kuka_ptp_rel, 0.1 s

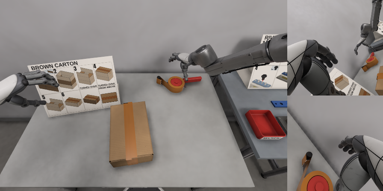R joints 85 50 -124 82 6 -11 112, 766 -201 940, 11 4 -99, 91 41 12, 104, tips 6 -29 125, 25 131 122, 7 131 123, -11 132 119. L joints -27 72 10 121 -41 27 104, 447 341 1117, 43 -44 -79, -55 56 -62, 69, tips 12 -9 134, 25 -94 135, 7 -94 135, -11 -94 131. Torso joints 817. Base. Head 0 52. Camera 130 2 1509, 62 0 -79, 0 -100 0

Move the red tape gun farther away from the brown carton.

R: PTP_REL {A1 -1.05, A2 2.31, A3 3.83, A4 0.02, A5 -2.23, A6 4.23, A7 -2.88}
L: PTP_REL {A1 0.00, A2 -0.04, A3 0.01, A4 -0.05, A5 0.02, A6 0.07, A7 -0.04}
L: GRIP(69.1)
